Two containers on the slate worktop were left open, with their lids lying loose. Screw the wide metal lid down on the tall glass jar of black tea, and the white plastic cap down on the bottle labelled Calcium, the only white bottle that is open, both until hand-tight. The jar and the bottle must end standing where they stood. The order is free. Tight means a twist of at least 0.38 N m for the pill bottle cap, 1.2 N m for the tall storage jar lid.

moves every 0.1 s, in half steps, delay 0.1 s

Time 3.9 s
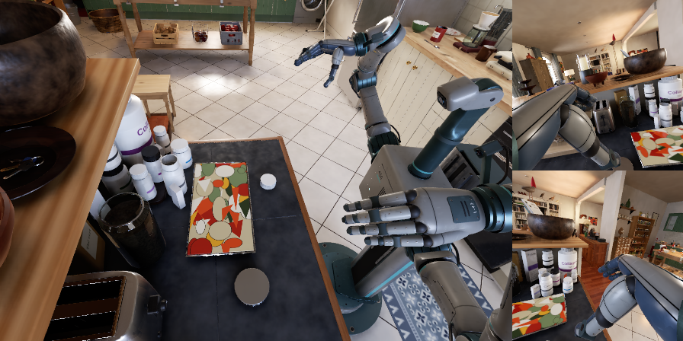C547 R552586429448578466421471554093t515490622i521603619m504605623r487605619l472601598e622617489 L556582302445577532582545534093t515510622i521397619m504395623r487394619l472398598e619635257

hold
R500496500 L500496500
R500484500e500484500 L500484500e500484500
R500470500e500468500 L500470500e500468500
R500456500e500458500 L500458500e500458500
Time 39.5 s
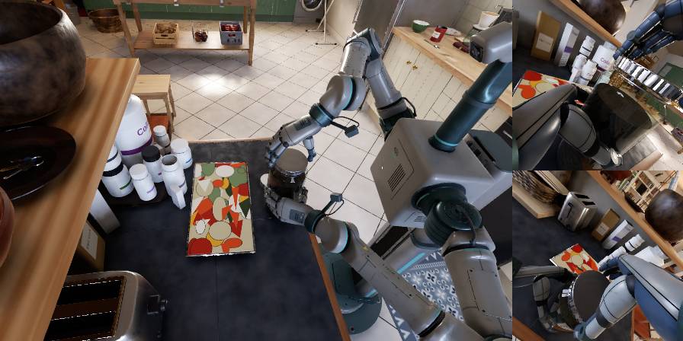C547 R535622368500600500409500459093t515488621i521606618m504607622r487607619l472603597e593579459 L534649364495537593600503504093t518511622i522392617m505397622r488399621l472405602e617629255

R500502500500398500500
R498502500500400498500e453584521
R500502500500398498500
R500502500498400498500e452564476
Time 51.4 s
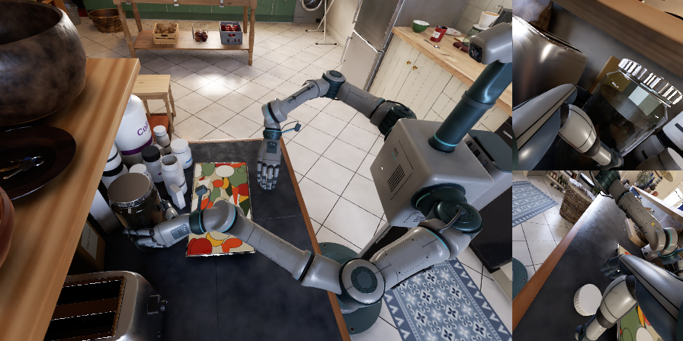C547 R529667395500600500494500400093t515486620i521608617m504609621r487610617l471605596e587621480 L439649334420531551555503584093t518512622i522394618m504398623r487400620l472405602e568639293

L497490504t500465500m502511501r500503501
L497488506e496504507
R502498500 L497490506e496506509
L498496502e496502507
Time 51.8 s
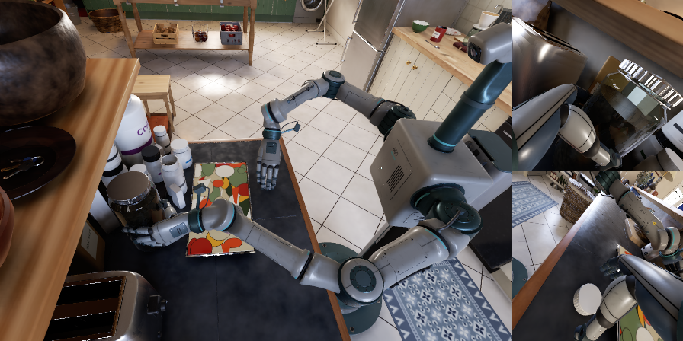C547 R528667395500600500494500400093t515486620i521608617m504609621r487610617l471605596e587620480 L438648335420532552555502583093t515511622i522395618m504398623r486399620l472405602e568639294

L500500500t505465500
L502506500
L502508502
hold
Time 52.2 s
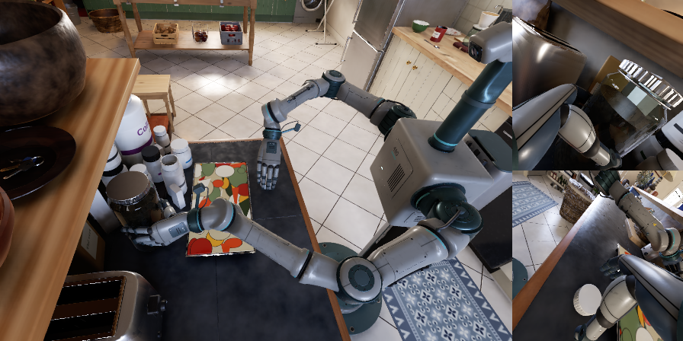C547 R529667395500600500494500400093t515486620i521608617m504609621r487610617l471605596e587620480 L438649335420531551555503584093t517511622i522394618m504398623r487399620l472405602e568640295

hold
hold
Rt500511502i500489504m500488502r500490503l500491506 L500504502t500482502i500508503m501506501r500501500
L500500500t499500500i499500500m499500500r499500500
Ri500491503 Lt500502499i500498499m500498500r500502501l500498499
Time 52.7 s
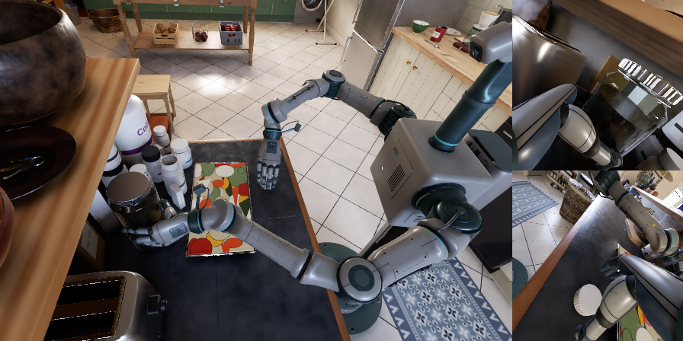C547 R529667395500600500494500400093t515492621i521602619m504603622r487604619l471600599e587620480 L438649335420531551555503584093t517512622i522393618m504397623r487399620l472405602e568640295

Rr500495500l501499501 Lt500504498i500496498m500496500r500497499l500495497
Rt500497500i500504499m500498500r500497500l501500500 Lt501506496i501492494m501488494r501488495l500490494
Rt501510502i500496501m500495500 L502500500t501513493i500485488m500482489r501478487l498482487
Rt500501500i500503499m500500499 L505502497t500512492r501485491l499486489
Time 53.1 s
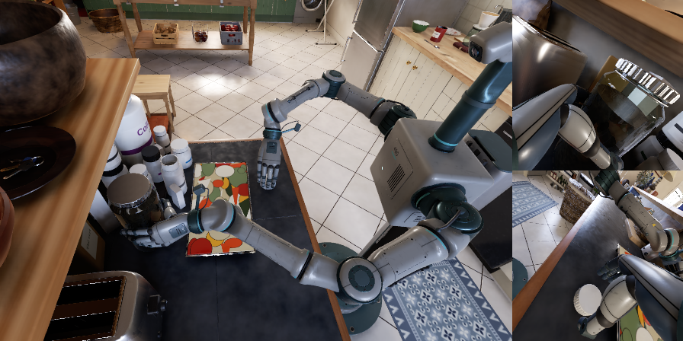C547 R529667395500600500494500400086t515496622i521599620m504597623r487598620l472597601e588620480 L438649335420531552555503584093t517518619i522386614m504388619r487391617l472397597e568640295

Rm500502500 L510502492t498508494i499495495l499490492
L517500487i500501500m500498498r500497498l500496496
Ri500499501 L526498483
Rt500509501i500501500m500497501 L535492476i500501501
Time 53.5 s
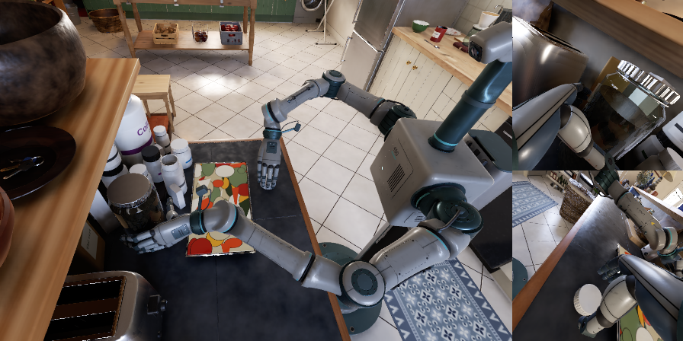C547 R529667395500600500494500400086t515498622i521600620m504597623r487597620l472597601e587620480 L441649333420531551555503584093t515529612i521378606m504377612r487378609l470383586e570640290

Rt501522500i500495501m500493500 L545486470r500499499
Rt500498500i500498501m500501500 L553480468
Ri500498501m500503500 L559476469500500498500
Rm500504500 L558472485499500496500
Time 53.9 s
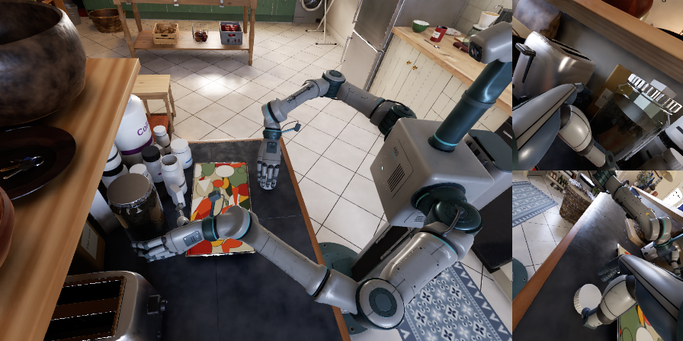C547 R529667395500600500494500400075t515506623i521597621m504595623r487597620l472597601e587620480 L451645327420531551554503584093t515529612i521379607m504377611r487377608l470383586e578639278

L556470503497498493500
L550470528496496491500
L543470551494496489500
L536470578493496486500
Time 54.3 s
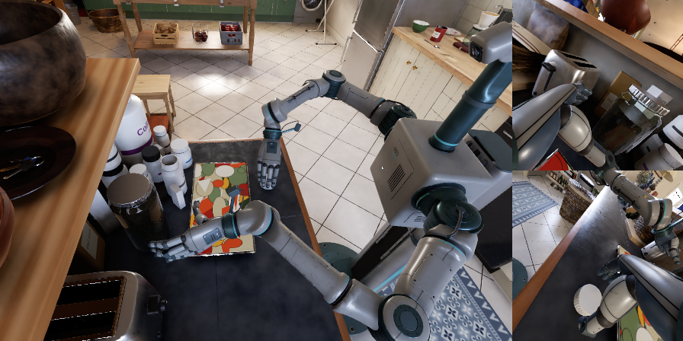C547 R529667395500600500494500400084t515498622i521597621m504597623r487597620l472597601e587620480 L463639329420536548553502585093t515529612i521379607m504377611r487377608l470383586e581636275

L531474592493494484500e455494550
L529474601493494484500e448496565
L525476601493494484500
L518482593493496486500
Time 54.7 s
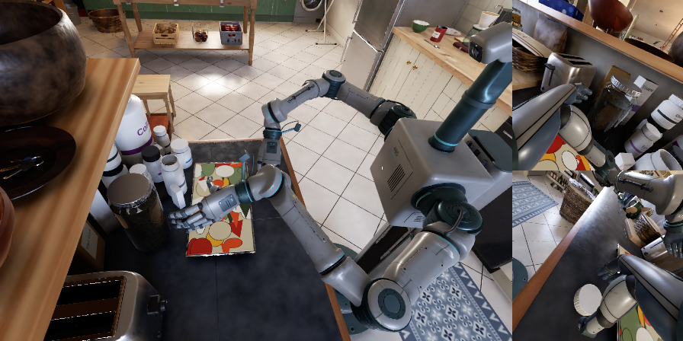C547 R529667395500600500494500400084t515498622i521597621m504597623r487597620l472597601e587620480 L470634348423547543549500587093t515529612i521379607m504377611r487377608l470383586e571634287

L508492585493496486500
L492502572494496489500
L480512559497498493500
L469522545498498498500e481502557
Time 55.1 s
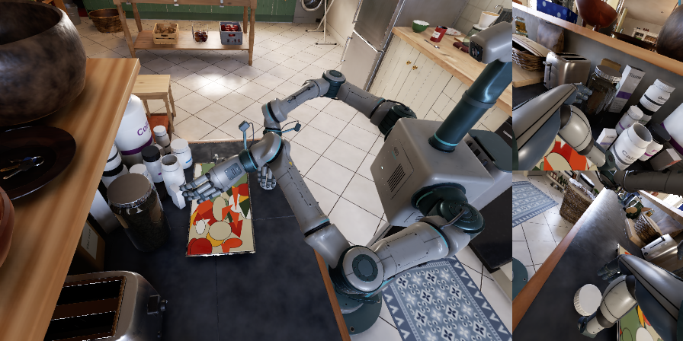C547 R529667395500600500494500400084t515498622i521597621m504597623r487597620l472597601e587620480 L470633366427556539547500588093t515529612i521379607m504377611r487377608l470383586e563631302

L461526533e486510550
L460528525
L466524518
L477516512
